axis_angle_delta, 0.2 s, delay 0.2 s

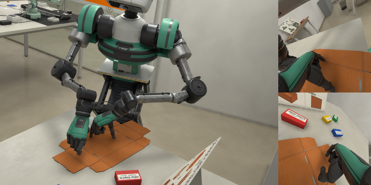R 588 -10 30, -8 -1 -100, 99 13 -8, 22, tips 16 21 106, 17 72 108, 6 44 74, -10 40 66, -22 39 59. L 441 23 21, -1 1 -100, -32 95 1, 62, tips 15 9 124, 19 -92 127, 6 -43 74, -10 -40 66, -21 -39 60. Base. Camera 1561 339 772, -90 -14 -41, -21 97 14

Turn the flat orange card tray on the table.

right position: 0.0 0.0 0.0; gripper: 2.2; thumb: 0.0 0.0 0.0; index: 0.0 0.0 0.0; middle: 0.0 0.0 -0.1; ring: 0.0 0.0 0.1; little: 0.0 0.0 0.1
left position: -0.4 0.5 0.8; rotation: 0.10 0.21 -0.97 2.0; gripper: 5.9; thumb: 0.0 -0.7 0.2; index: -0.4 -0.3 0.0; middle: 0.0 0.0 0.0; little: 0.0 0.0 -0.1
base: 0.0 0.0 0.0
